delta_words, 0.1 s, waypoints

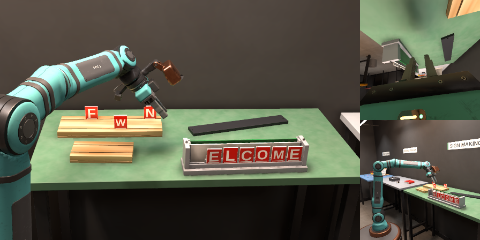R -32 681 1481, 62 78 6, -10 0 100, 24. Base. Camera 826, 1 43 90, 100 -3 0

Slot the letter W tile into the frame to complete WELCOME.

R left 53 down 1 away 41 ccw 1 tipleft 1 B500501500
